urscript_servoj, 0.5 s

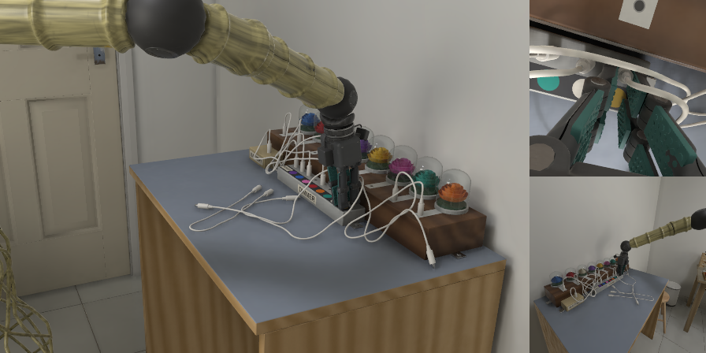R joints 94 31 61 74 -84 -56 31, 933 -197 58, 17 4 -98, 21 -98 0, 13. Torso joints 717. Base. Camera 460 -1414 591, 22 91 -35, 97 -23 1
servoj([1.6452, 0.5359, 1.0607, 1.2949, -1.4601, -0.9845, 0.5345])
rq_move(226)
set_torso([0.717])
set_base([0.000, 0.000, 0.0000])

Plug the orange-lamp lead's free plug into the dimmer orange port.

servoj([1.6595, 0.5476, 1.0649, 1.3166, -1.4620, -0.9954, 0.5414])
rq_move(205)
set_torso([0.715])
set_base([0.000, 0.000, -0.0003])
